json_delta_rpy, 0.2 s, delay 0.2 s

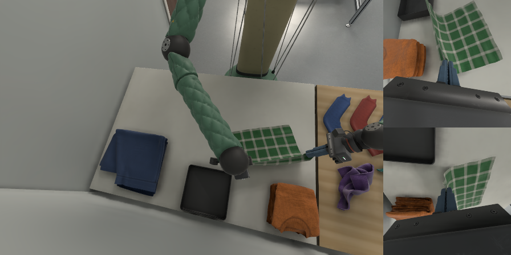R 895 -55 119, -15 22 -96, -94 -35 6, 2. L 802 198 115, 23 -63 -74, -91 13 -39, 2. Base. Camera 1038 -136 881, -32 -19 -93, -21 97 -13

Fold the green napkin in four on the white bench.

{"right": {"grip": 0.00}, "left": {"position": {"x": 0.6, "y": 0.2, "z": -0.3}, "grip": 0.00}}
